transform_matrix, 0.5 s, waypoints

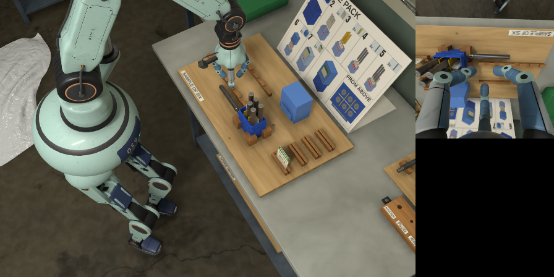R 330 228 975, 2 -1 -100, -33 94 -1, 36, tips 0 -26 147, 23 13 146, -22 13 147. Base. Camera 619 -594 2067, -22 47 -86, 94 34 -6
matrix: -0.944 -0.330 0.016 0.330 -0.331 0.944 -0.009 0.228 -0.012 -0.014 -1.000 0.975; gripper: 0.036; thumb: 0.000 -0.026 0.147; index: 0.023 0.013 0.146; middle: -0.022 0.013 0.147
base: 0.000 0.000 0.000

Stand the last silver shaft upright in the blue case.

matrix: -0.948 0.297 0.114 0.319 0.290 0.954 -0.073 0.244 -0.130 -0.036 -0.991 0.929; middle: -0.022 0.013 0.146
